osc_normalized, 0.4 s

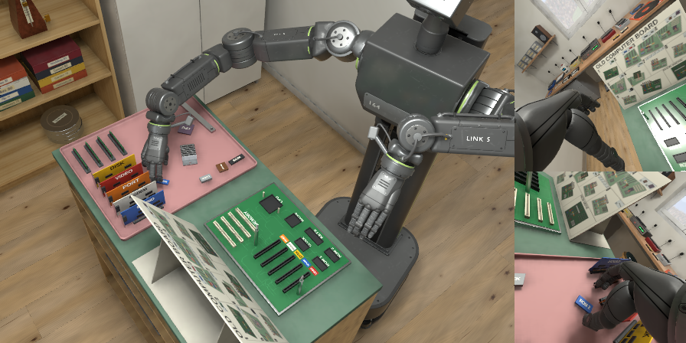R 559 -467 60, 0 0 -100, 91 42 0, 50, tips 13 8 105, 20 68 106, 5 71 105, -8 34 56, -18 32 51. L 515 111 330, 0 0 -100, -100 0 0, 81, tips 13 10 103, 18 -89 104, 3 -90 105, -11 -90 102, -24 -88 86. Base. Camera 1149 266 1202, -52 -36 -78, -61 79 4

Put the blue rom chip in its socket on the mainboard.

[-0.001, 0.000, -0.055, 0.000, 0.000, 0.000, 0.27, 0.000, 0.040, 0.000, 0.000, -0.033, 0.001, 0.000, -0.045, 0.000, 0.000, 0.000, 0.000, 0.000, 0.000, 0.000, 0.000, 0.000, 0.000, 0.000, 0.000, 0.000, -1.00, 0.000, 0.000, 0.000, 0.000, 0.000, 0.000, 0.000, 0.000, 0.000, 0.000, 0.000, 0.000, 0.000, 0.000, 0.000, 0.000, 0.000, 0.000]
